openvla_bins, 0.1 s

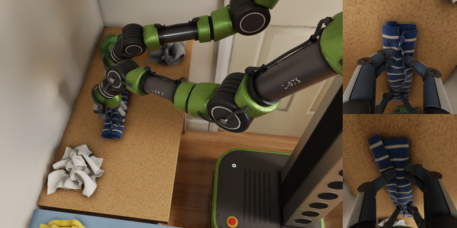R -176 -101 1182, 3 57 82, 99 9 -10, 18, tips 0 -18 145, 12 17 146, -12 17 146. L -195 13 1103, 3 57 82, -99 -10 11, 18, tips 0 17 145, 12 -18 147, -12 -18 146. Base. Camera 1697, -3 -57 -82

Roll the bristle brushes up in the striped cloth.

125 127 128 128 128 128 42 128 128 128 128 128 128 128 128 128 125 127 129 128 128 128 38 128 128 128 128 128 128 128 128 128 128 128 128
